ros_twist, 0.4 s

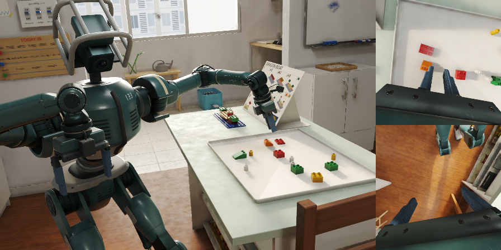R 343 -237 182, 0 0 -100, 0 100 0, 110. L 345 572 93, 17 24 -95, 81 -59 0, 25. Base. Camera 1091 -579 558, -70 65 -31, 69 72 -7

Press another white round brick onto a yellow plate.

right_twist: {linear: {x: 0.000, y: 0.000, z: 0.000}, angular: {x: 0.00, y: 0.00, z: 0.00}}
right_gripper: {position: 0.110}
left_twist: {linear: {x: 0.243, y: -0.139, z: -0.034}, angular: {x: -0.09, y: 0.07, z: -0.03}}
left_gripper: {position: 0.025}
cmd_vel: {linear: {x: 0.000, y: 0.000}, angular: {z: 0.000}}
